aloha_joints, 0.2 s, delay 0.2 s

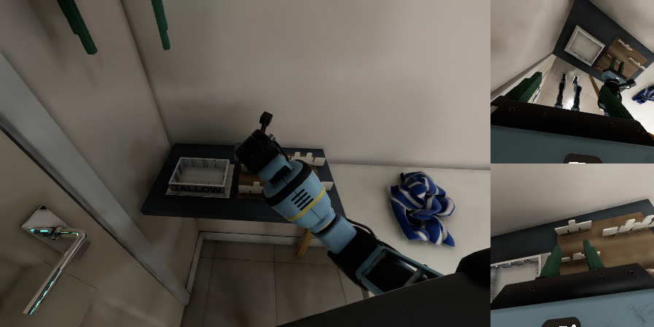R joints 60 9 -35 104 -9 -98 46, 613 -157 100, 72 -23 -66, -29 -96 1, 41. L joints 145 -5 -107 22 -60 113 -152, 591 90 413, 0 0 -100, 0 -100 0, 110. Torso joints 442. Base. Camera 174 -18 498, 70 -16 -70, -23 -97 0
[2.533, -0.083, -1.866, 0.378, -1.039, 1.974, -2.655, 1.00, 1.051, 0.158, -0.602, 1.814, -0.155, -1.715, 0.799, 0.37, 0.442, 0.000, 0.000, 0.000]

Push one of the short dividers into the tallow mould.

[2.533, -0.083, -1.866, 0.379, -1.039, 1.974, -2.655, 1.00, 0.988, 0.171, -0.613, 1.786, -0.185, -1.638, 0.834, 0.24, 0.442, 0.000, 0.000, 0.000]
